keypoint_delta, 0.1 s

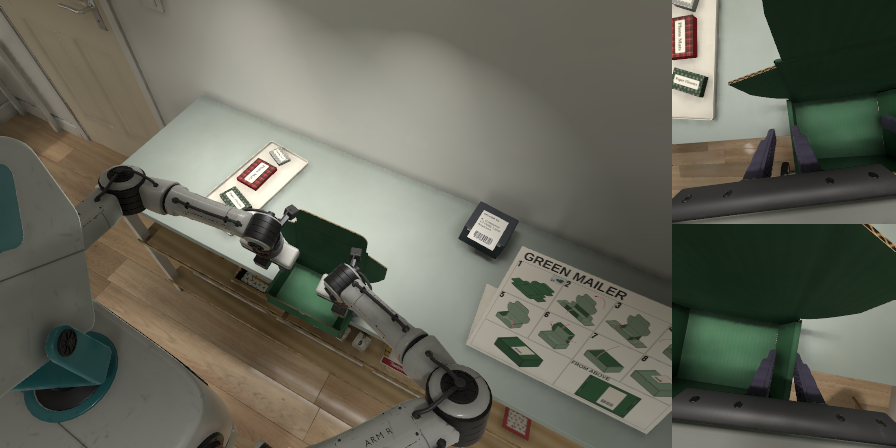R 49 945 381, 9 98 19, 90 0 -44, 30. L -140 894 482, -2 97 25, 89 13 -44, 30. Base. Camera 1776, 1 83 56, 100 -2 0

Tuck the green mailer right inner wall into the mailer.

R504500500527500486473500512 L484477503515500493507504497 B500500500
